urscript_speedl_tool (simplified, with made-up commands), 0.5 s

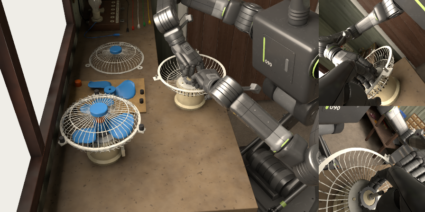R 105 767 1076, 0 100 1, 74 1 -67, 43, tips 13 18 124, 24 75 125, 7 76 125, -9 40 61, -21 40 55. L 148 754 977, -15 90 41, 14 43 -89, 25, tips 15 -27 125, 21 -67 125, 4 -67 125, -12 -68 121, -27 -69 109. Base. Camera 1698, -1 64 77, 100 1 0

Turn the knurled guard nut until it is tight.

right: speedl(in_tool([0.000, 0.001, 0.000, -0.01, 0.01, 1.70]), a=5)
right: rq_move(182)
right: set_thumb([0.000, 0.000, 0.000])
right: set_index([0.000, 0.000, 0.000])
right: set_middle([0.000, 0.000, 0.000])
right: set_ring([0.000, 0.002, -0.006])
right: set_little([-0.001, 0.000, -0.004])
left: speedl(in_tool([0.000, 0.000, 0.000, 0.00, 0.00, 0.00]), a=5)
left: rq_move(188)
left: set_thumb([0.000, 0.000, 0.000])
left: set_index([0.000, 0.000, 0.000])
left: set_middle([0.000, 0.000, 0.000])
left: set_ring([0.000, 0.000, 0.000])
left: set_little([0.000, 0.000, 0.000])
set_base([0.000, 0.000, 0.000])
